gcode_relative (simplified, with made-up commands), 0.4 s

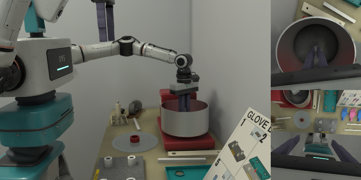R 301 56 1285, 0 0 -100, 0 -100 0, 128. L 587 258 913, 0 0 -100, -81 -59 0, 15. Base. Camera 476 -790 1281, -10 97 -22, 99 9 -5

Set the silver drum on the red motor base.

T2 G91 G1 X0.8 Y0.4 Z-5.9 A0.0 B0.0 C0.0 S34.5
